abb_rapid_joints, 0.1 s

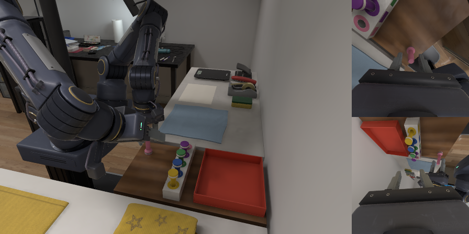R joints 15 11 -20 95 38 76 42, 444 -313 206, 33 69 -64, -93 14 -33, 50. L joints -30 53 29 91 -40 64 28, 357 -134 59, 0 -1 -100, -76 -65 0, 44. Torso joints 430. Base. Camera 623 -733 529, -23 83 -51, 97 26 -1
T_ROB_R: MoveAbsJ [14.8,11.1,-19.9,94.8,37.8,76.1,42.2], vmax, fine, tool0;
T_ROB_R: g_MoveTo 50.2;
T_ROB_L: MoveAbsJ [-30.2,53.1,29.2,91.0,-39.8,63.9,28.2], vmax, fine, tool0;
T_ROB_L: g_MoveTo 43.8;
Set_torso [430.4];
Set_base [0.0,0.0,0.0];

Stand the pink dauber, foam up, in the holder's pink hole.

T_ROB_R: MoveAbsJ [14.8,11.0,-19.9,94.9,37.8,76.1,42.1], vmax, fine, tool0;
T_ROB_L: MoveAbsJ [-30.2,53.2,29.2,90.9,-39.8,63.9,28.1], vmax, fine, tool0;
T_ROB_L: g_MoveTo 3.8;
